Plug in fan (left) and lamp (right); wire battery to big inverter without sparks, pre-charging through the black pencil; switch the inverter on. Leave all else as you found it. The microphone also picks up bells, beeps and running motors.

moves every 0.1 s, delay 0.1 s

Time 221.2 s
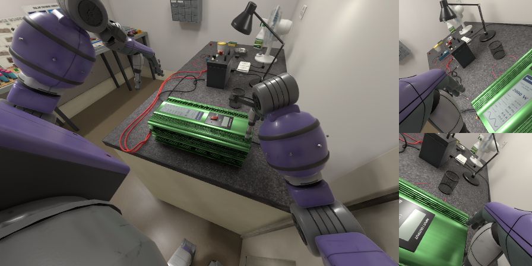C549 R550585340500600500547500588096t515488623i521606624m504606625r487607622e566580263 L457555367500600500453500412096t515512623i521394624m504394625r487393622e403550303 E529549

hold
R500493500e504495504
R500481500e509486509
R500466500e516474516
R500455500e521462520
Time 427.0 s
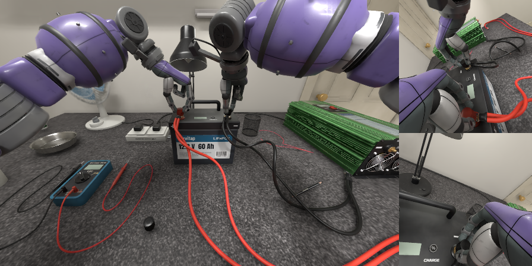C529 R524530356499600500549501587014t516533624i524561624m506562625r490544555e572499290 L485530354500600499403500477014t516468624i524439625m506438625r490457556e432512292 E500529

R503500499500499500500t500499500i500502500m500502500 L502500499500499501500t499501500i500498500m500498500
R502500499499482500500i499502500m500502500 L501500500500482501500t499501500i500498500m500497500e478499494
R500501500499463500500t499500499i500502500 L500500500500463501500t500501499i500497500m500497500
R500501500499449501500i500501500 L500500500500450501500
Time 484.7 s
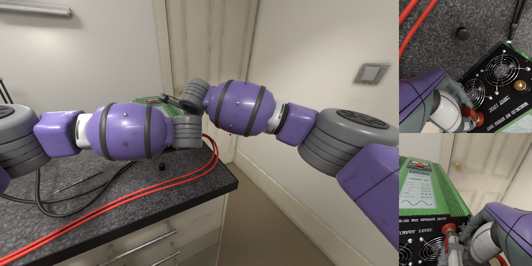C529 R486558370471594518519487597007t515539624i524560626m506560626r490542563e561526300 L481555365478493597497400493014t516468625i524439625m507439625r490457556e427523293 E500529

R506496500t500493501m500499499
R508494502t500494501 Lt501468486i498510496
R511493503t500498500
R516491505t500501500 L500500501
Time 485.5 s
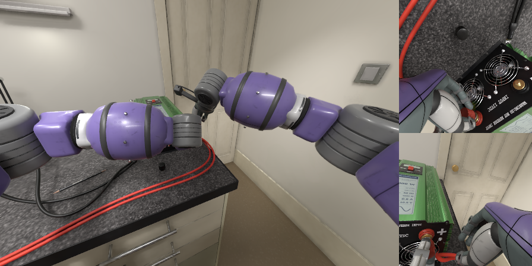C529 R496553373472594518515486598021t515529624i524565626m506565625r490540566e568525299 L480554366477493597497400493013t516468625i524441624m506439625r490457556e427523293 E500529

R519500505504485493500
R522500505505484492500
R522500505505484492500
R521499505504483493500
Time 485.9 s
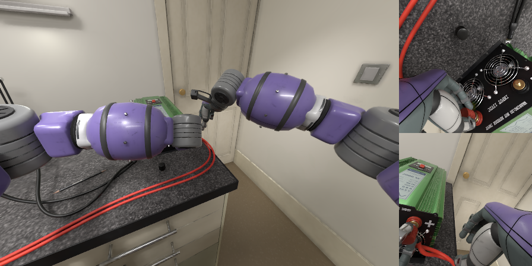C529 R505552375478596518492480598029t515525624i524570626m506569625r490540566e576525297 L480554366477493597497400492013t516468625i524441624m506439625r490457556e427523293 E500529

R521499506504483493500
R522499506505483492500
R522500505505484492500
R520500505504485493500e511500495 Lt500469486
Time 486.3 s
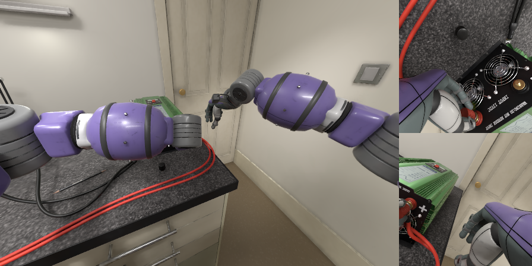C529 R514552377484597521466475591029t515525624i524570626m506569625r490540566e583526294 L480554366477493597497400492013t516468625i524441624m506439625r490457556e427523293 E500529

R518500505503486493500e507499497
R515500504503489494500e505500498
R510499503503492496500e504500498
R505500502 L500500503
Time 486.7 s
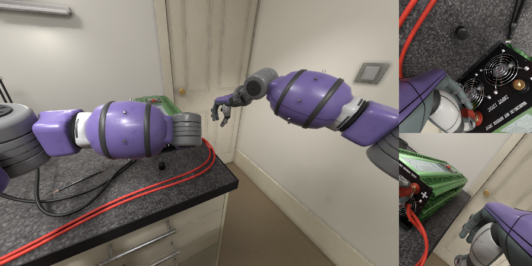C529 R521551379489597523448475582029t515525624i524570626m506569625r490540566e586526292 L480554366477493597497400493013t515468624i524441624m505439625r490457556e427523293 E500529

R503501501500498499500
hold
hold
L500501502
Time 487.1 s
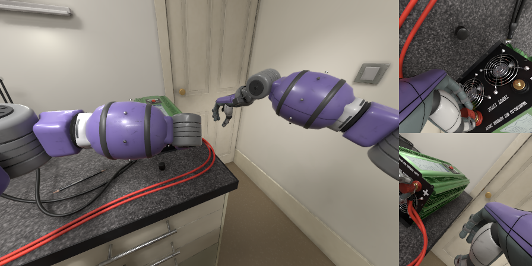C529 R522551379490597523445475580029t515525624i524570626m506569625r490540566e587526292 L480554366477493597497400492013t515468624i524441624m505439625r490457556e427523293 E500529

hold
R500501501
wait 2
R499501501 L499500503499501500500
L499499503497503499500
L499499503495503502500
L499499503493501510500
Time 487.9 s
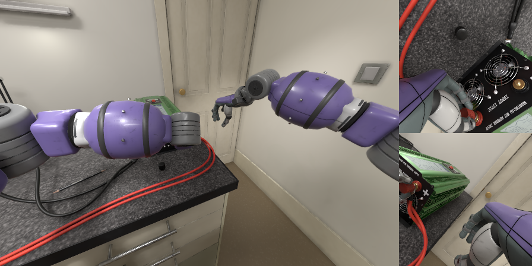C529 R522551379490597523445475580029t515525624i524570626m506569625r490540566e587526292 L480554366480496598496400496013t515468624i524441624m505439625r490457556e426522292 E500529

L499499503492500516500t499469487
L499499503492500517500
L499499503492500517500
L500500503492500518500
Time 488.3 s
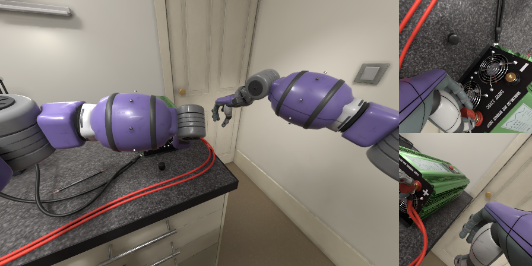C529 R522551379490597523445475580029t515525624i524570626m506569625r490540566e587526292 L480554366480503598514401505013t515468624i524441624m505438626r490457556e430519294 E500529

L500500503494500514500
hold
L499501503499500502500
hold
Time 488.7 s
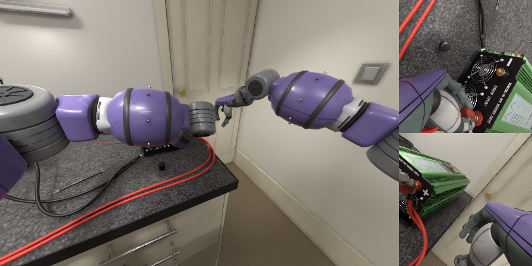C529 R522551379490597523445475580029t515525624i524570626m506569625r490540566e587526292 L480553366480507598532406514013t514468624i524441624m505438626r490457556e436517295 E500529

hold
L500501502
L501501501
L501501500
L501501499
L501501499
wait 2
Lt500484495i499505499m500509497
Lt500501500i500501500m500501500
Li500499500m500499500
Lt499501500i500498500m500498500
Lt499501500i500498500m500498500
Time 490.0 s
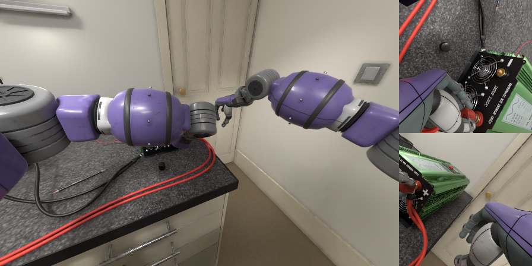C529 R522551379490597523445475580029t515525624i524570626m506569625r490540566e587526292 L481554365480507598533407514019t515471625i524439625m505436626r490457556e436517295 E500529

Li500497500m500497500
Lt500504499i500494500m500496499r500501504
L500500500r500501505
Lt500502500r500501505
Lm501499500r500501505
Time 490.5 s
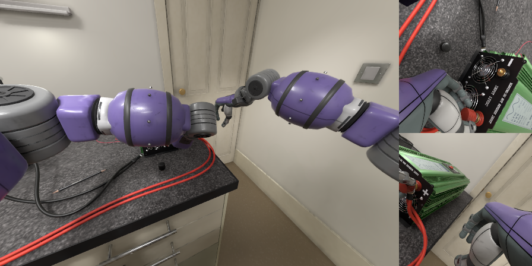C529 R522551379490597523445475580029t515525624i524570626m506569625r490540566e587526292 L481554365480507598533407514026t515474624i524434625m505433625r490458559e436517295 E500529

Lm501500500r500501505
Lr500501504
L501500500501496501500
L503501500503490501500
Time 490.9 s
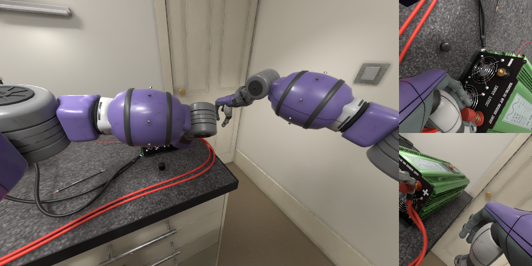C529 R522551379490597523445475580029t515525624i524570626m506569625r490540566e587526292 L481554365480507598533407514027t515475625i524433625m506432625r490459565e436517295 E500529

L505502500504486502500
L505502501505485502500
L504501500508488491500
L501501500513494472500
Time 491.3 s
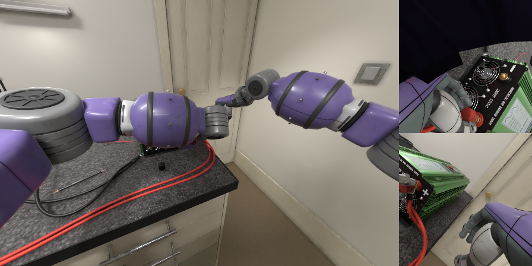C529 R522551379490597523445475580029t515525624i524570626m506569625r490540566e587526292 L482554365463502593533407515027t515475625i524433625m506432625r490460566e446519297 E500529

L498500500518498459500e460510495
L498500500520500455500
L500500500520501455500
L501501500520501455500
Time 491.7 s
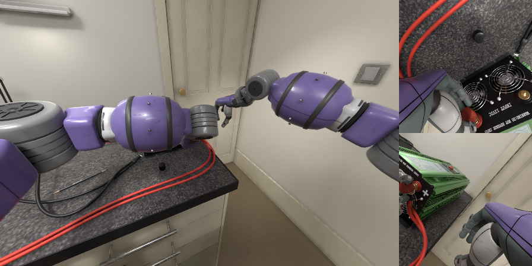C529 R522552379490597523445475580029t515525624i524570626m506569625r490540566e587526292 L482555365457500590474404488027t515475625i524433625m506432625r490460566e429527294 E500529

L500500500520501455500
L500500500520501455500
L500500500521500454500t500494500i500503501m500505500e471541481
L500500500521500454500
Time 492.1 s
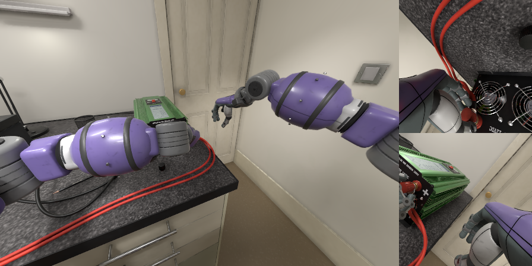C529 R522552379490597523445475580029t515525624i524570626m506569625r490540566e587526292 L482555365458501591427440467027t515475625i524433625m506432625r490460566e418538289 E500529

L500500499517501463500t500494500i500504500m500505500
L500501499512501476500t501497499m500501499
L500500500507500487500t502486496i499506498m499505498r500500498
L501500500503500495500t504474490i498512496m499512495r500500497
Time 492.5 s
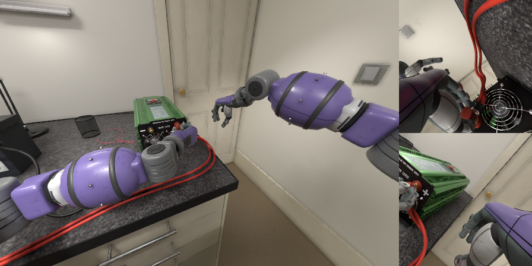C529 R522552379490597523445475580029t515525624i524570626m506569625r490540566e587526292 L482554365458501591409494458019t514470625i524437625m506436625r490460566e412554282 E500529

Lt504471488i498513495m499513494
Lt505470487i498514495m500513494r500500497
Lt505469486m500514494r500500497
L501501500498500504500
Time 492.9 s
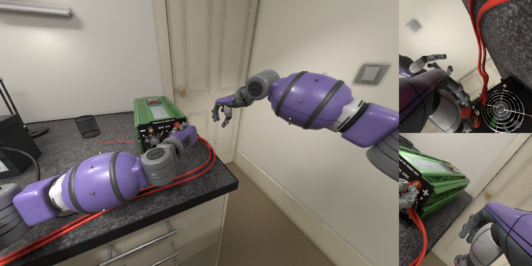C529 R522552379490597523445475580029t515525624i524570626m506569625r490540566e587526292 L481554365458500591409500458014t514468624i524439625m506438624r490460563e412556281 E500529

L501501502495500511500t504470487m499513494r500499497
L501501502489500524500t504472488i497513495
L501501502483500538500t504474489i497511496m499511495r500499497e509455517
L501501502478500549500t503476490m500510495
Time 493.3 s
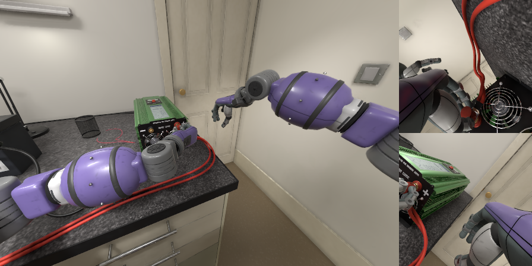C529 R522552379490597523445475580029t515525624i524570626m506569625r490540566e587526292 L481554366458500591411482458014t514468624i524439625m506439624r490459559e413551284 E500529

L500501502476500552500t503477491i498510496m500509496r500499498
L500501502475500553500
L500501502476500553500t502474490i499511496r500499499
L500502502476500553500t502472488i498512496m500510495
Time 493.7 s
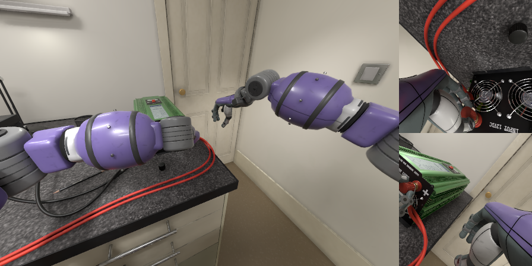C529 R522552379490597523445475580029t515525624i524570626m506569625r490540566e587526292 L481554366458500591449418476014t515468624i523439624m505439624r490458556e423530292 E500529

L500502501476500552500t502470487i498513495m500511495e554474511
L500502501476500552500
L500502501476500552500
L500501500480499542500t501484495i499507498m500506498
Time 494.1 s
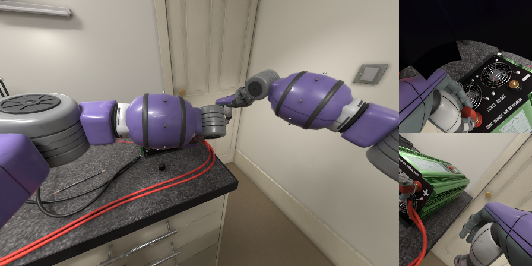C529 R522552379490597524445475580029t515525624i524570626m506569625r490540566e587526292 L482554366458499591521403509014t515468624i524439624m505439624r490457556e445520297 E500529

L500501499487499528500t500501500i499500500m500501500
R500500500 L500501498494500511500i500499500m500499500
L500501499501500495500t500501500i500499500m500498500
L500500499509500478500t499501500i500498500m500497500
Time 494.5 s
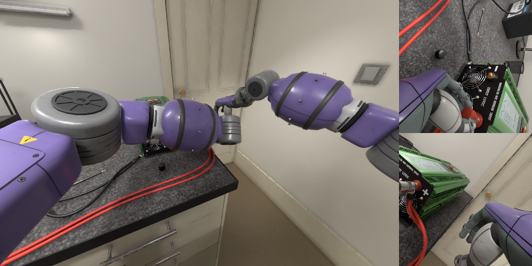C529 R522552379490597523445475580029t515525624i524570626m506569625r490540566e587526292 L482555365458500591558423527018t516471624i523438625m505439624r490457556e458519297 E500529

L500501500517500462500e461501499
L500500500521500453500t500500499m500499500
L499499500523500449500i500501500
L499499500522500449500
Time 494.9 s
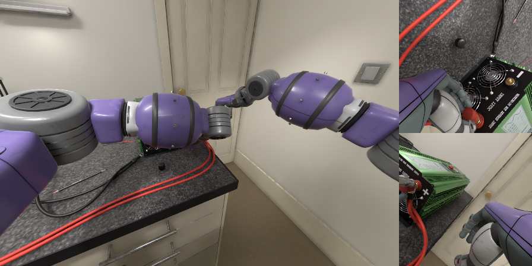C529 R522552379490597523445475580029t515525624i524570626m506569625r490540566e587526292 L482554365458500591514401507022t514473624i524436625m505436624r490457556e443519297 E500529

L499500500523500447500e448525487
L500500500523500448500
L500501500524500448500
L500501500523501449500t500497501i500503501m501503501r500503510
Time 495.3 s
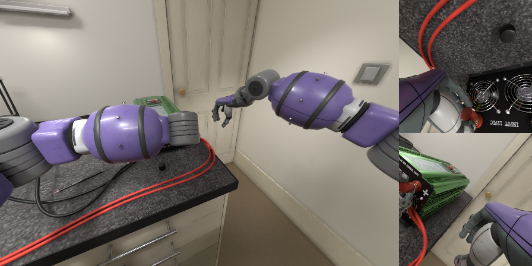C529 R522552379489597523445475580029t515525624i524570626m506569625r490540566e587526292 L482554365457501590437428471021t515472623i524437625m505436624r490457556e419535290 E500529

L500500500523501450500t500502501
L500500500519500459500t500501500i500499500m501499500
L500501500513500474500t502488497i499504498m500504498r500500501
L500501500506501491500t503474491i498510496m499510495r500500497
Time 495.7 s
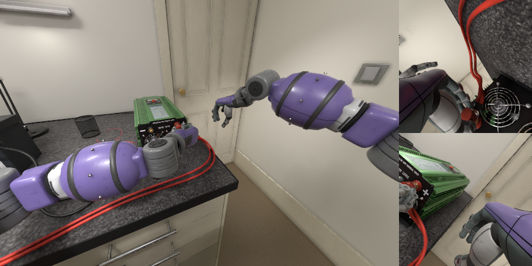C529 R522552379490597523445475580029t515525624i524570626m506569625r490540566e587526292 L482554365458501591410492458020t515473624i524438625m507437625r490460565e412554282 E500529

L500500500499501506500t503471489i498514495m499514494e499491502
L500500500491500522500r500500497
L501500500483500538500t503473489i498515495m499514494r500500497
L501500500479500548500t502472489
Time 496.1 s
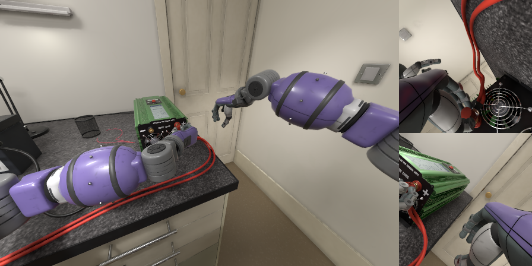C529 R522552379490597523445475580029t515525624i524570626m506569625r490540566e587526292 L482554365458500591411481459014t516468623i524439625m506439624r490460562e412549284 E500529

L501500500477500552500t503470487i497515494m500514493r500499497e532448521
L501500500476500553500t502469487r500499497
L501500500476500552500t502471488i498513495m500513494
L501501500476499551500t501473489m499512494r500499498
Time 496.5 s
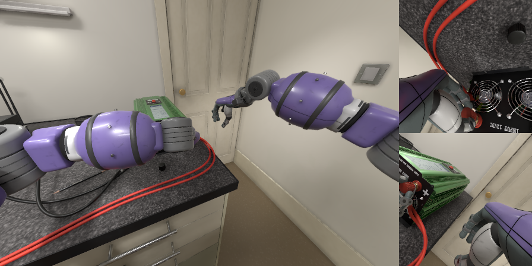C529 R522552379490597523445475580029t515525624i524570626m506569625r490540566e587526292 L482555365458500591450417477014t516469624i523440625m506439624r490459558e424529292 E500529

L501501500477499551500t501474490i498512496m499511495
L501501500477500552500t501476491i498510496m500510495r500499499
L501501500477500552500t500477491r500499499
L501501500481500542500t500488496i499505498m500505498e546495501
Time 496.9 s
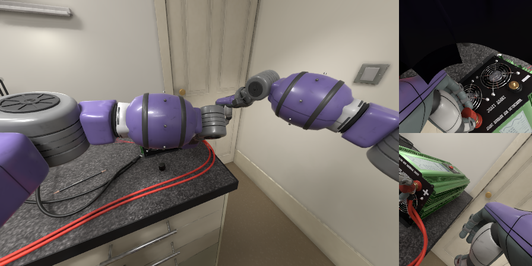C529 R522552379490597523445475580029t515525624i524570626m506569625r490540566e587526292 L481554365458500591521403510014t516469624i524440625m505440624r490458556e445519297 E500529

L501501500487499527500t500499500i500501500m499500500r500501500
L501501500495499511500t500501500i500499500m499499500r500501501
L501501500502500495500t499501500i500499500m500498500
L500501500510500478500t499501500i500498500m500498500
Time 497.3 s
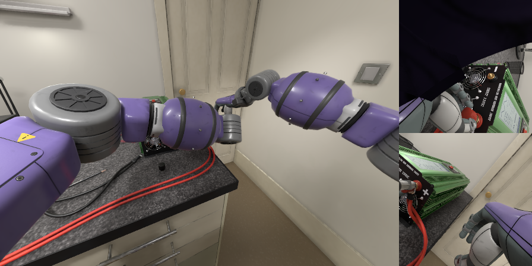C529 R522552379490597523445475580029t515525624i524570626m506569625r490540566e587526292 L482554365457500590558424528017t517471624i524439625m505438625r490458556e458518297 E500529

L500501500517500462500t499502500i500498500m500497500
L500500500521500452500m500498500
L499500500522500449500e445510494
L499500500523500448500
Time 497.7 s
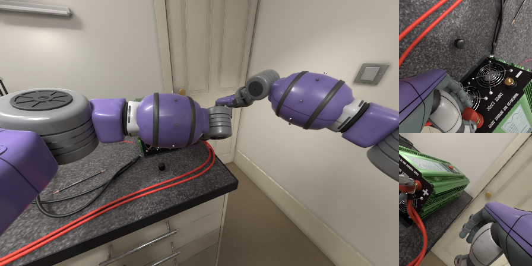C529 R522552379489597523445475580029t515525624i524570626m506569625r490540566e587526292 L482554365458501591516402508022t516473624i524436625m505435625r490458557e444519297 E500529

R500500500 L500500500523500448500i500499500r500500501
L500500501524500447500
L499500501524500447500r500501502
L499500500523500449500t500496500i500504500m501504500r500501509
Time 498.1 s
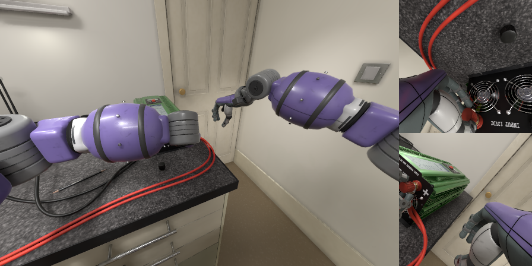C529 R522551379489597523445475580029t515525624i524570626m506569625r490540566e587526292 L482554365457501590444421474023t515473624i524436625m505435625r490458558e423529291 E500529

L500500500523501451500r500501508
L500501500520501458500t499496500e486545482
L500501500513501473500t501494498i499502499
L500500500507500486500t502482494i498508497m500508496r500500498
